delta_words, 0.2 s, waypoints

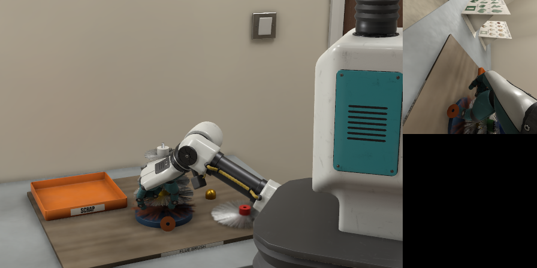R -104 611 1408, -4 90 44, -100 0 -10, 33, tips 15 13 125, 15 79 126, 6 44 74, -10 40 66, -21 39 60. Base. Camera 1468, 0 29 96, 100 0 0

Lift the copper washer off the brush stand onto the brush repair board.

R right 18 down 18 away 10 tipaway 9 tipleft 1 close 10t500505500i500494500m500500499r500500499l500501499 B500500500
